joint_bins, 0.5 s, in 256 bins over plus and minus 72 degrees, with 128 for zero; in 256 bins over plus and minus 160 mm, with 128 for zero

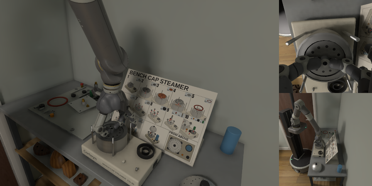R joints 24 35 22 123 -36 32 -6, 500 -32 907, 0 0 -100, 95 30 0, 14, tips 0 -20 157, 30 95 176, 0 17 159, -30 95 176. Torso joints 833. Base. Camera 282 -511 1342, 51 73 -45, 84 -54 7

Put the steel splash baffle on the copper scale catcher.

128 129 128 128 128 128 128 0 128 115 135 128 128 128 128 147 143 128 128 128 128 128 128 128
